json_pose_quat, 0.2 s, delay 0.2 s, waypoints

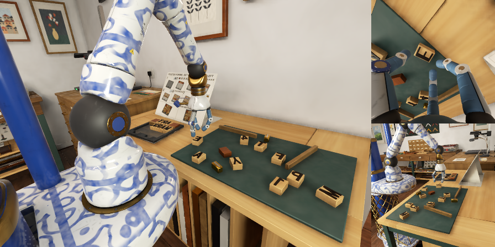R 470 117 70, 1 1 -100, 96 26 1, 43, tips 0 -58 147, 13 8 147, -13 8 146. Base. Camera -40 -371 372, 62 70 -36, 73 -68 -7
{"arm": {"position": [0.470, 0.117, 0.070], "rotation": [0.001, 0.607, 0.795, 0.004], "gripper": 0.043, "thumb": [0.000, -0.058, 0.147], "index": [0.013, 0.008, 0.147], "middle": [-0.013, 0.008, 0.146]}, "base": [0.000, 0.000, 0.000]}

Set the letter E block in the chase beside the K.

{"arm": {"position": [0.470, 0.117, 0.049], "index": [0.014, 0.008, 0.147]}}
